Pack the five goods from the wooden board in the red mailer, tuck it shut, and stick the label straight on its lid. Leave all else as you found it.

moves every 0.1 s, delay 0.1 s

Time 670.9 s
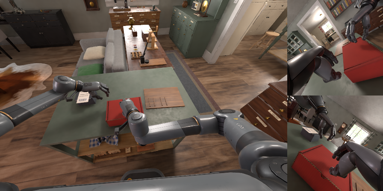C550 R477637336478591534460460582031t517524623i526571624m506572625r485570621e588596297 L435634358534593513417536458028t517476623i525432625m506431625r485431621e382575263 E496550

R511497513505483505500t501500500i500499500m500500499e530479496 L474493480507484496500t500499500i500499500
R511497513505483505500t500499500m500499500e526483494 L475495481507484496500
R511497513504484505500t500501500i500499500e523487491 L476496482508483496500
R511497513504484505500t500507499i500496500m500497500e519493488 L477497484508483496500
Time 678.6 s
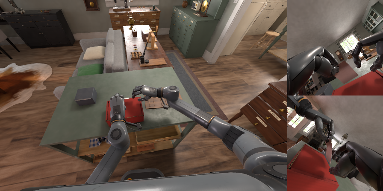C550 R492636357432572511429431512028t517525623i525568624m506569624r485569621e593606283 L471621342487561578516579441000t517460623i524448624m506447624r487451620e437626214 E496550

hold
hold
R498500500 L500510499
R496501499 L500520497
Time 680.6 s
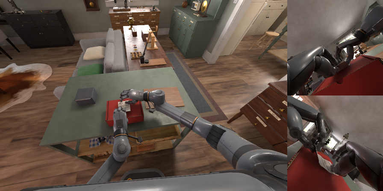C550 R473642355432572511429431511019t517534621i525568624m506569624r485569621e580611287 L473639334488561578516579441000t517460623i524448624m506447624r487451620e429623211 E496550

Rt499481503 L499501501
Rt499480503 L498501502
Rt498479503
Rt498478503
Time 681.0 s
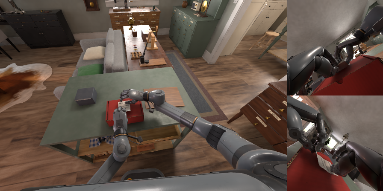C550 R472642355432572511429431511020t517532622i525568624m506569624r485569621e580611287 L473639334488561578516579441000t517460623i524448624m506447624r487451620e429623211 E496550

Rt498476503
Rt498475503 L499501501
Rt499475503 L499500501498499500500t501495499i500503499m500502499
R500510501t499474502 L499499502497500500500t499500500i500501500m500501500
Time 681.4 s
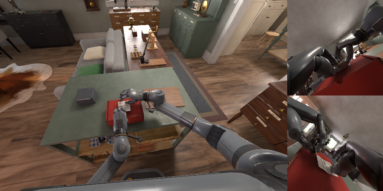C550 R472641355431572511429430511022t517530623i525568624m506569624r485569621e580611287 L472639334488561578516579441000t517460623i524448624m506447624r487451620e429623211 E496550

Rt499473502 L498498503494500499500t500501500i500499500m500499500r500499500
L498498503490500498500t500502500i500498500m500498500r500498500
Rt498472501 L498497504487500497500t500502500i500497500m500497500r500497500e521501493
Rt498471501 L498497504485501496500t499503500i500497500m500497500r500496500e515503500
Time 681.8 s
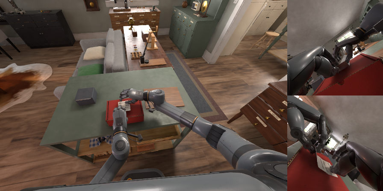C550 R472641355431572511429430511023t517529623i525568624m506569624r485569621e580611287 L472639334488568572517573434000t517461623i524447624m506446625r487450620e434623209 E496550

Rt498470501 L499498504485501497500t499511500i501491500m500490500r499489500e509504506
L499500503486501498500t499517500i501487500m500488500r499485500e504504509
Rt498469500 L500500499490501498500t499517500m500490500e499502506
Rt498469500 L501501493t499514500r499491501
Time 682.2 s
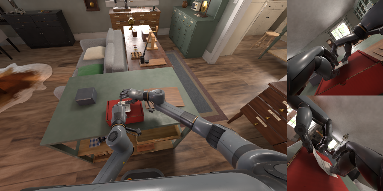C550 R472641355431572511429430511024t517528623i525568624m506569624r485569621e580611287 L472638335493583556519556419017t517470623i525438624m506437625r486440620e439625211 E496550

Rt497468500 L503499486501499500500t499507500
L503500482505499501500t500497500
Rt497468500 L503500480509499502500t500494500
L503500477512499503500t500494500
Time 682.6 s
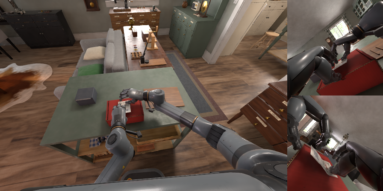C550 R472641356431572511429430511025t517528623i525568624m506569624r485569621e580611288 L473638329493583556520556419033t517481623i525432624m506432625r485431621e438623207 E496550

L504500481510500502500
L502501491
L500502500
R502513501 L500502503500500500500
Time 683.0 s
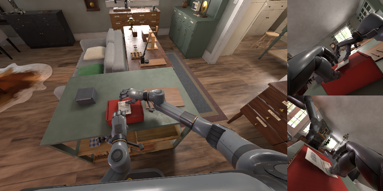C550 R472641356431572511429430511025t517527623i525568624m506569624r485569621e580611288 L475637322490575566518567428027t517475623i525432624m506432625r485431621e433619200 E496550

Rt497468499
hold
Rt498469500
R502506501t498471500 L495495508503501503500
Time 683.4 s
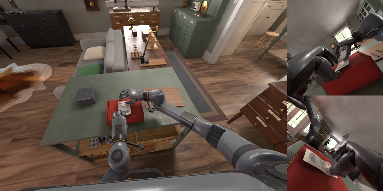C550 R472641355431572511429430511026t517526622i525568624m506569624r485569621e580611287 L475637322490574566518567428027t517475623i525432624m506432625r485431621e433619200 E496550

R503498501t498473500 L489487517508503506500
R510492502 L488488526507503505500
R519492502t499482500 L490493532504502503500
R531495502t499490500 L493497536
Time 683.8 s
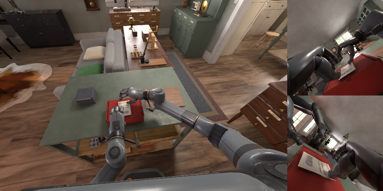C550 R474638355432572511429431511039t516513623i525568624m506569624r485569621e583609287 L471633328488568572512573433027t517475623i525432624m506432625r485431621e429620204 E496550

R541499503t499500500 L495500537
R533505503t500506500 L495502537
R516512501t500510500 L494503536
R505516501t501510500e494507494 L493505535
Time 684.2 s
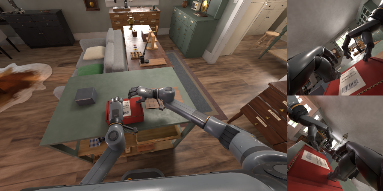C550 R487638356432572511429431512040t516512623i525568624m506569624r485569621e590608283 L467633346488567573511574434027t517475623i525432624m506432625r485431621e431626219 E496550

R501518500t500508500 L494508532
R498516500t500504500 L496512525
Rt500499501 L496515517
Rt499494502 L497512508
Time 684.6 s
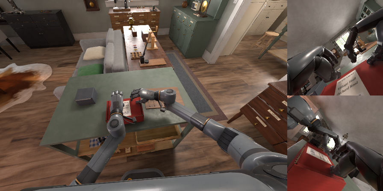C550 R489642356432572511429431511021t517531621i525568624m506569624r485569621e588610283 L465637358488567573511574434027t517475623i525432624m506432625r485431621e432627229 E496550

R497506500t499491503 L498506503
Rt499489503
R498506500t499488503 L500501501t500501501
Rt499486503
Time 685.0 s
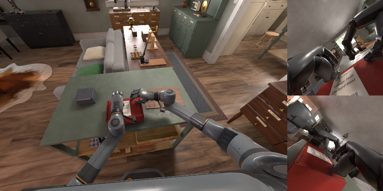C550 R489642356432572511429431511020t517533622i525568624m506569624r485569621e588610283 L465639359488567573511574434026t517474624i525432624m506432625r485431621e432627230 E496550

R498506500t499485503
Rt499483503
Rt499482503 L500502501t500502500
Rt499481503
Rt499480503
Rt499479503
Rt499479503 Lt500503501
Rt499478502 Lt500504501
Rt499477502 L500502501
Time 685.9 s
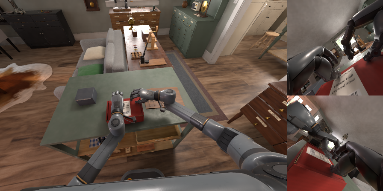C550 R488641356431572511429431511022t517530623i525568624m506569624r485569621e589610283 L465639359488567573511574434025t517473624i525432624m506432625r485431621e432627230 E496550

Rt499477502 L500503500
Rt499476502 L501504496t500505500
Rt499475502 L502503490
L502503484t500507501
Rt499474501 L502503480t500507501
